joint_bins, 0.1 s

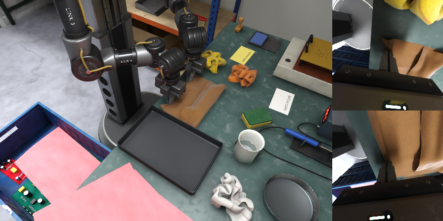R joints 0 8 -53 99 64 -96 -101, 304 -120 13, -1 0 -100, 100 0 -1, 4. L joints -2 2 -44 96 3 -94 -50, 304 40 13, -1 0 -100, 100 -1 -1, 2. Torso joints 865. Base. Camera 637 -634 741, -35 51 -79, 83 56 0

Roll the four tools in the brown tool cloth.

131 131 123 131 128 124 132 2 129 128 126 130 128 125 129 7 128 128 128 128
